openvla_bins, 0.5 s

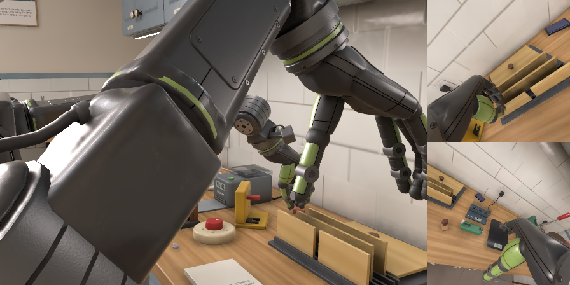R 141 44 412, 0 99 17, 98 -4 20, 96, tips 15 -12 123, 21 106 124, 4 106 125, -13 107 122, -28 104 102. L 176 131 905, 0 98 18, -90 8 -43, 11, tips 15 -36 123, 21 -60 125, 4 -62 125, -12 -63 122, -28 -64 109. Base. Camera 406, -1 -99 -17

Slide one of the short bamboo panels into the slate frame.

128 128 128 128 128 128 255 128 128 128 128 128 128 128 128 128 128 128 128 128 128 128 129 139 130 128 128 128 39 128 128 128 128 128 128 128 128 128 128 128 128 128 128 128 128 128 128
